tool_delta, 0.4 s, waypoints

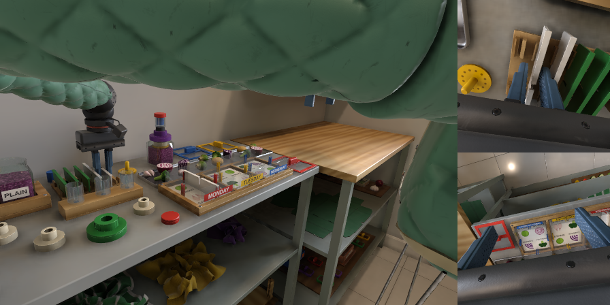R 238 55 686, 0 100 0, -69 0 -73, 110. L -333 288 693, 0 100 0, -71 0 -70, 18. Base. Camera 1164, 2 29 96, 100 -6 0

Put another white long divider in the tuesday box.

R500500500500500500500 L500500499500500501482 B500500500
